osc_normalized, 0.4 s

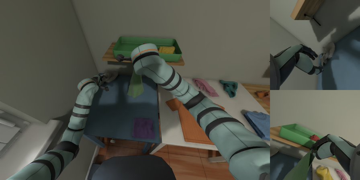R 548 -41 1111, 51 19 -84, 82 -40 40, 0, tips 14 39 102, 20 45 105, 4 44 104. L 611 213 902, 37 5 -93, -92 -13 -38, 35, tips 13 -16 105, 18 -63 105, 3 -63 105. Base. Head -3 41. Camera 149 -4 1354, 65 -4 -76, -5 -100 1

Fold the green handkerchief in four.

[0.029, -0.004, -0.007, 0.153, -0.097, -0.291, 1.00, 0.000, 0.000, 0.000, 0.000, 0.000, 0.000, 0.000, 0.000, 0.000, 0.000, 0.000, 0.000, 0.000, 0.000, 0.000, 0.14, 0.000, 0.000, 0.000, 0.000, 0.000, 0.000, 0.000, 0.000, 0.000, 0.000, 0.000, 0.000, 0.000, 0.000]
